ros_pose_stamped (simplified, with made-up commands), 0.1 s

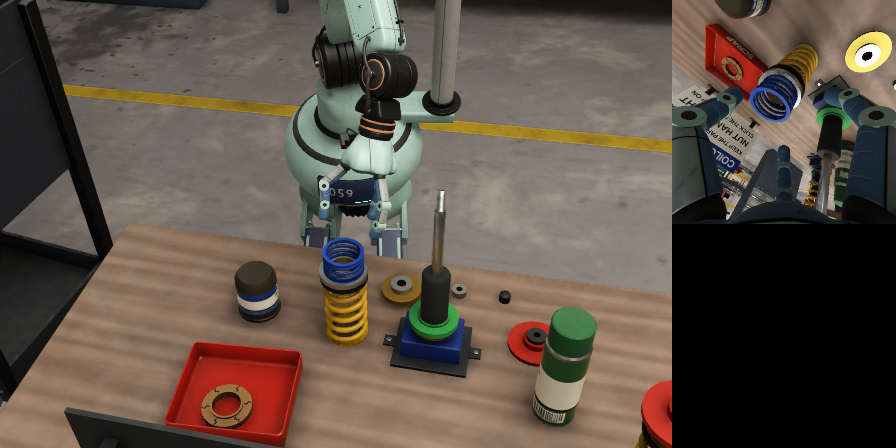R 411 48 247, 38 -20 -90, -1 98 -22, 100, tips 0 -58 147, 50 29 146, -50 29 147. Base. Camera 1410 129 1097, -75 -9 -65, -8 100 -4
pose: {position: {x: 0.4106, y: 0.0481, z: 0.2468}, orientation: {x: -0.025, y: 0.975, z: -0.107, w: 0.195}}
gripper: {position: 0.0999}
thumb: {thumb_x: 0.0000, thumb_y: -0.0584, thumb_z: 0.1469}
index: {index_x: 0.0499, index_y: 0.0290, index_z: 0.1464}
middle: {middle_x: -0.0500, middle_y: 0.0288, middle_z: 0.1467}
base: {forward: 0.0000, left: 0.0000, turn_left: 0.000}

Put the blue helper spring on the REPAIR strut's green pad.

pose: {position: {x: 0.4136, y: 0.0461, z: 0.2398}, orientation: {x: -0.025, y: 0.975, z: -0.107, w: 0.195}}
gripper: {position: 0.1003}
thumb: {thumb_x: 0.0000, thumb_y: -0.0583, thumb_z: 0.1469}
index: {index_x: 0.0499, index_y: 0.0287, index_z: 0.1463}
middle: {middle_x: -0.0501, middle_y: 0.0290, middle_z: 0.1466}
